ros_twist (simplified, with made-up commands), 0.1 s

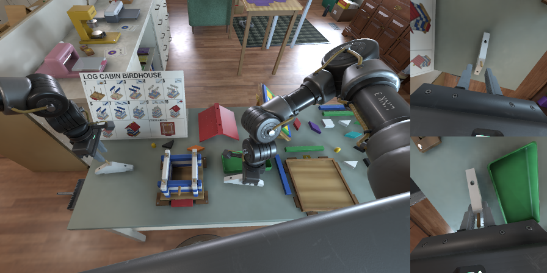R 351 -218 60, 0 1 -100, 95 -31 0, 17. L 526 289 123, 0 -1 -100, -100 8 0, 30. Base. Head -12 54. Camera 122 -16 692, 58 -12 -81, -21 -98 0

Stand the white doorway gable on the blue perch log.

right_twist: {linear: {x: 0.004, y: 0.098, z: 0.216}, angular: {x: 0.02, y: 0.00, z: 0.09}}
right_gripper: {position: 0.009}
left_twist: {linear: {x: 0.000, y: 0.000, z: 0.000}, angular: {x: 0.00, y: 0.00, z: 0.00}}
left_gripper: {position: 0.030}
cmd_vel: {linear: {x: 0.000, y: 0.000}, angular: {z: 0.00}}
head: {pan: 0.00, tilt: 0.00}
